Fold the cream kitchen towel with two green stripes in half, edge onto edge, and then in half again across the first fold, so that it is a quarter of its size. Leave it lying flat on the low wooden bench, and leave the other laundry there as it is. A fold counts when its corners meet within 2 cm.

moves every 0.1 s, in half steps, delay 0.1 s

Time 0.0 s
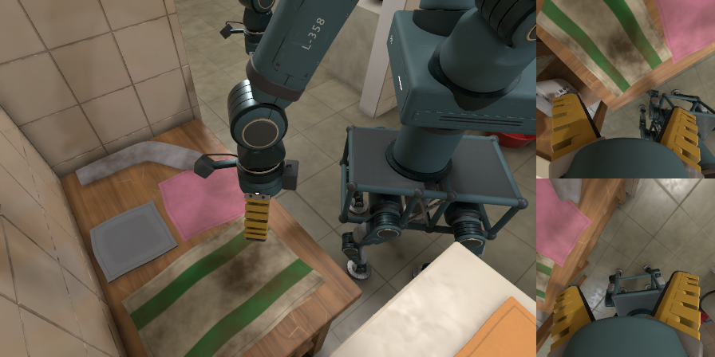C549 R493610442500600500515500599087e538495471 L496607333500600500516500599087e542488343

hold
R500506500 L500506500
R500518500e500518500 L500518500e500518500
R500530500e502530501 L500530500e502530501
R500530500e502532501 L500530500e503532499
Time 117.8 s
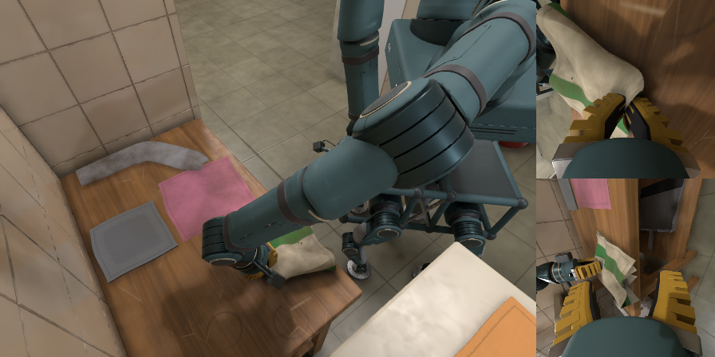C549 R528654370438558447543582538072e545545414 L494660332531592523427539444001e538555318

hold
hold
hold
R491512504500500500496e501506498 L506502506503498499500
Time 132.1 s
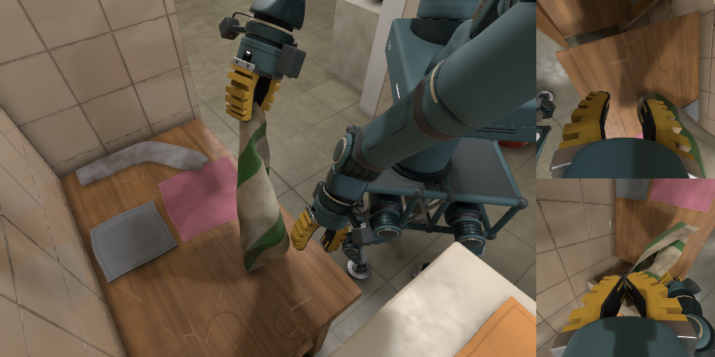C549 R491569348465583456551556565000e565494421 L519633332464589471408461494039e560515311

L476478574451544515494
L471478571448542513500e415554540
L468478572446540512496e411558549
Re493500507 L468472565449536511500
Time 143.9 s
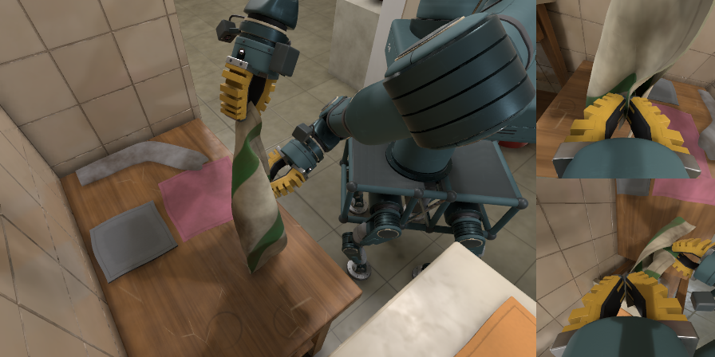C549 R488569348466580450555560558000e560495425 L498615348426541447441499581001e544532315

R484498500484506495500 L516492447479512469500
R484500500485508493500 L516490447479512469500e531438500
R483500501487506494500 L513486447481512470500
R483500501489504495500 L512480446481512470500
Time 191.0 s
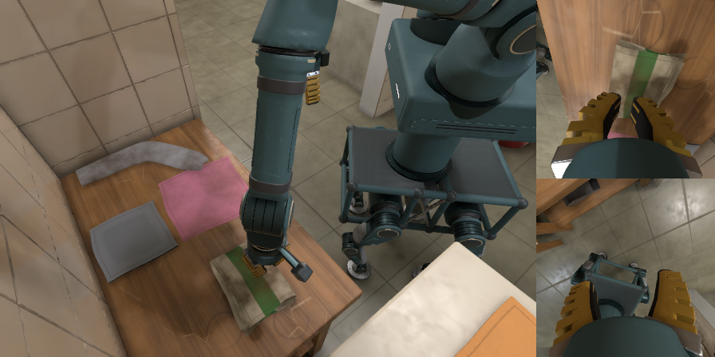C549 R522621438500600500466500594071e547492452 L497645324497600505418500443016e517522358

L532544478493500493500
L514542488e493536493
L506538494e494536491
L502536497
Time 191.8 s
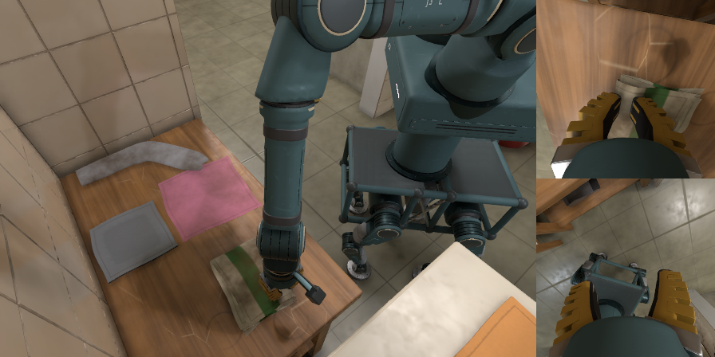C549 R522621438500600500466500594071e547492452 L504661319500600500418500443016e516535353

L500514500
hold
L502506501500500500496
L502506501
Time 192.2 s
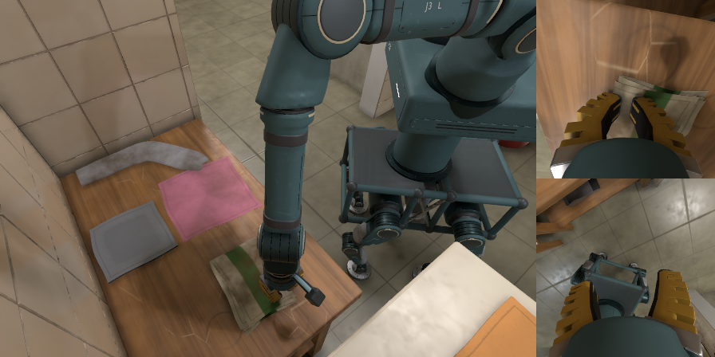C549 R522621438500600500466500594071e547492452 L503662319500600500418500443015e516537353

hold
hold
hold
hold
L503492502
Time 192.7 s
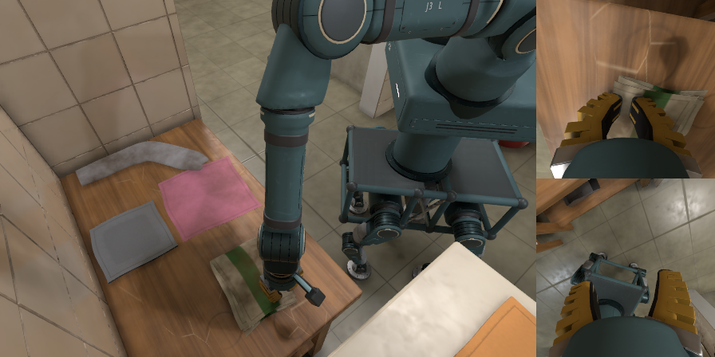C549 R522621438500600500466500594071e547492452 L503662319499600499418499443014e516536352

L503478502
L500466500501500498496
L499456502501500498510
L495450504502500501500
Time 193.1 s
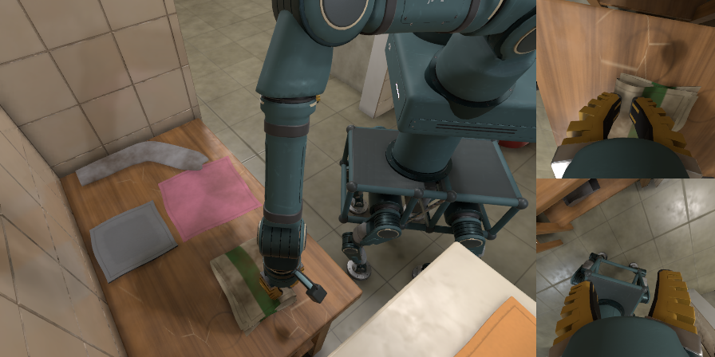C549 R522621438500600500466500594071e547492452 L503656320500600500418500443013e516531354

L488450509503500502520
L470454519509500505500
L450458535512500507527
L440460541514500511500
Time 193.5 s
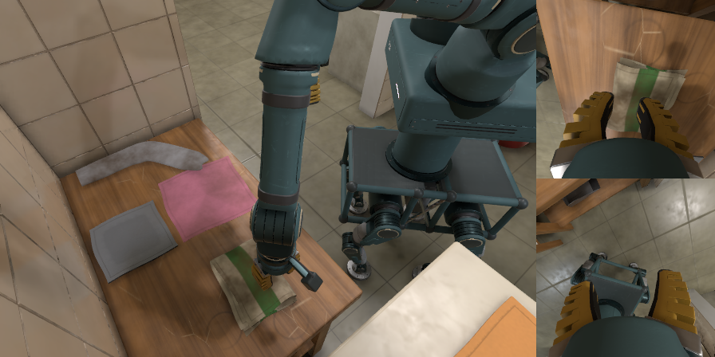C549 R522621438500600500466500594071e547492452 L499647322497600504418500443041e517525356

L436462543514500511515
L436462543515500509500
L437464546515500509515
L439464542516500512500
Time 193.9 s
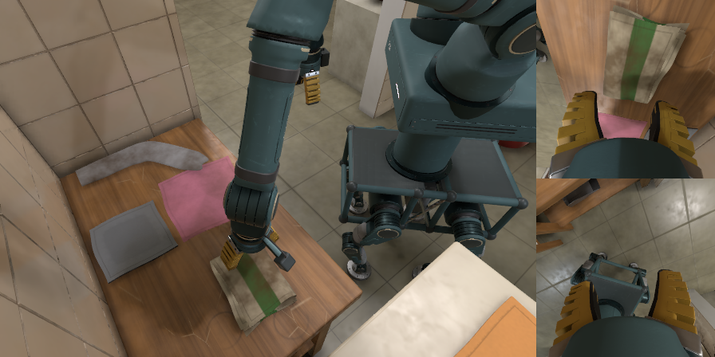C549 R522621438500600500466500594071e547492452 L485638333490598515418500443080e518519360

L443464540514500511507
L453472530511500509500e500492512
L468482522509500505500
L484492511
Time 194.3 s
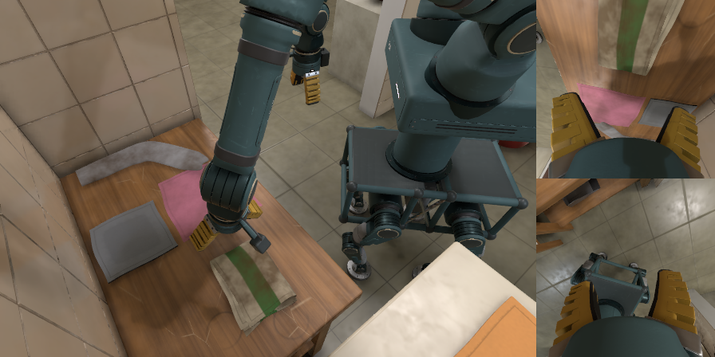C549 R522621438500600500466500594071e547492452 L476633339484596523418500443087e518517362

hold
hold
L500500500
L502500501
L511500505498500499500
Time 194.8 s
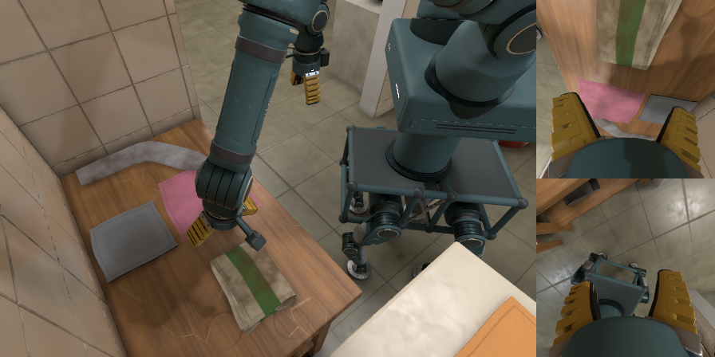C549 R522621438500600500466500594071e547492452 L474632340483596524418500443087e518517362

L525502513495500497500
L542504523491500495500
L558504531488500493500
L570504535486500489500
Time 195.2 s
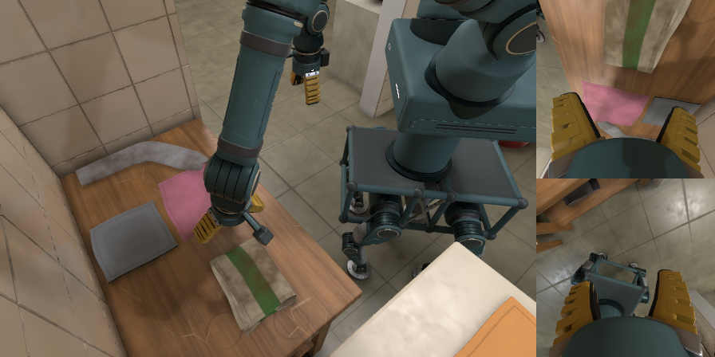C549 R522621438500600500466500594071e547492452 L481633343486597520418500443087e519512365

L572504539486500489500
L570506538486500489500
L571506537486500489500
L570504535486500489500
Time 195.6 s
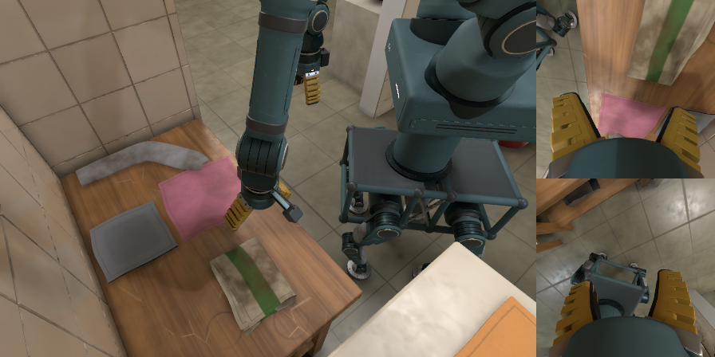C549 R522621438500600500466500594071e547492452 L494633350492599511418500443087e521508370

L565504535486500489500
L552504530489500491500
L535504519493500493500
L518502509
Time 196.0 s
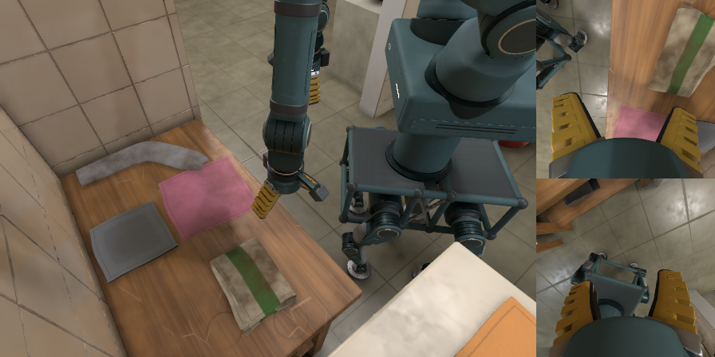C549 R522621438500600500466500594071e547492452 L508634357499600501418500443087e522504375

hold
hold
hold
hold
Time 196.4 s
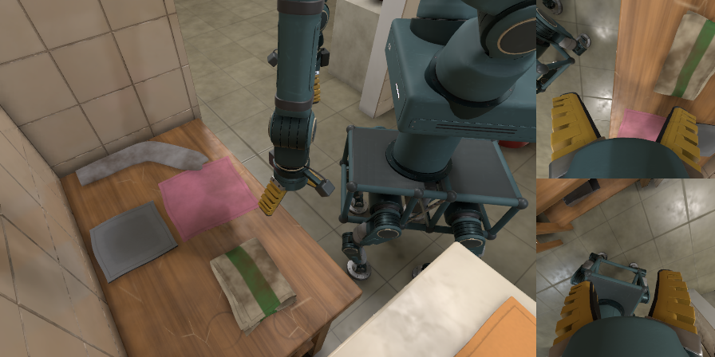C549 R522621438500600500466500594071e547492452 L509634358500600500418500443087e522504376

hold
hold
hold
hold
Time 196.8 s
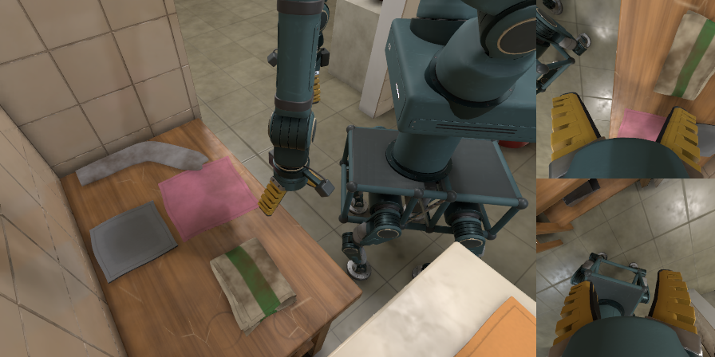C549 R522621438500600500466500594071e547492452 L509634358500600500418500443087e522504376

hold
hold
hold
hold
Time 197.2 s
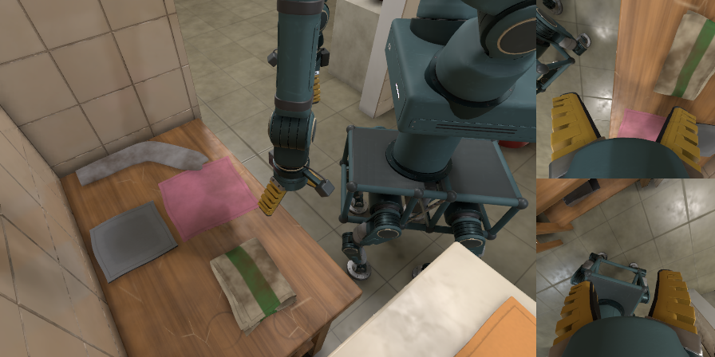C549 R522621438500600500466500594071e547492452 L509634358500600500418500443087e522504376

done
